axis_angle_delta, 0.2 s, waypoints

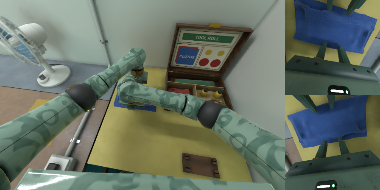R 453 60 813, 27 -3 -96, -9 -100 0, 36. L 556 56 812, -14 2 -99, 9 100 0, 36. Base. Head 3 54. Camera 153 4 1329, 58 3 -81, 5 -100 0

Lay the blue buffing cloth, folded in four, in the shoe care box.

right position: 0.1 0.0 -0.7
left position: 0.2 0.0 -0.7
base: 0.0 0.0 0.0
head: 0.1 0.0
